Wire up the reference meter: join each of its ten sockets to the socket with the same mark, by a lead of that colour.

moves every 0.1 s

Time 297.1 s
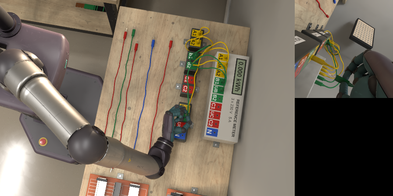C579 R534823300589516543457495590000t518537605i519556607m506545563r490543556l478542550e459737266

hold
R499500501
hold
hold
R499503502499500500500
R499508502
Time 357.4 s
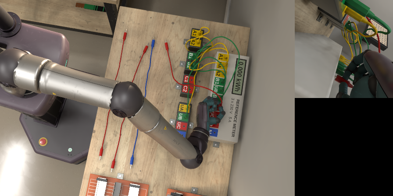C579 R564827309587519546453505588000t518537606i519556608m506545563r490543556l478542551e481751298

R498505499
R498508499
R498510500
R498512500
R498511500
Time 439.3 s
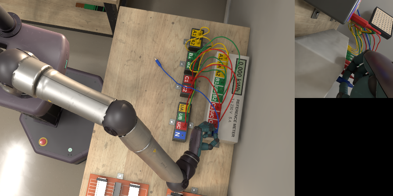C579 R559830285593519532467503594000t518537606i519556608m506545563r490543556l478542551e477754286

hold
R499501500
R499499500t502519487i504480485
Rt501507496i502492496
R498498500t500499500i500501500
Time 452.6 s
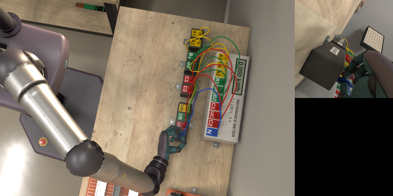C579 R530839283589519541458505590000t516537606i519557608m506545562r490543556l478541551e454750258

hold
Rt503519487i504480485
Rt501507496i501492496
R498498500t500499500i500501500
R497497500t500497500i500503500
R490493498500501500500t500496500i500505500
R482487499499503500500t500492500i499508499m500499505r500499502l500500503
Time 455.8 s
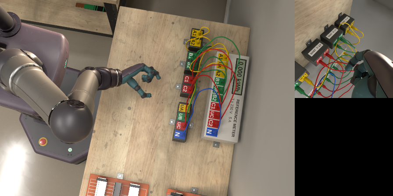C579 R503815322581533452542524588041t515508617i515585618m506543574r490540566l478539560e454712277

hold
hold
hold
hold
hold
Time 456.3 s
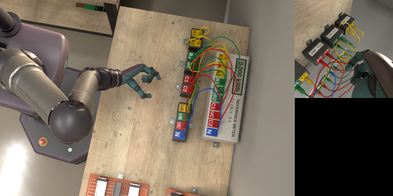C579 R503815322581533452542524588041t515508617i515585618m506543574r490540566l478539560e453712277

hold
hold
hold
hold
hold
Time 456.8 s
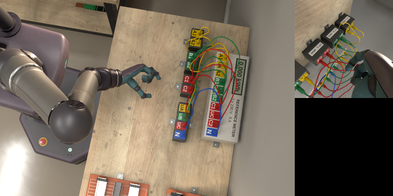C579 R503815322581533452542524588041t515508617i515585618m506543574r490540566l478539560e453712277

done
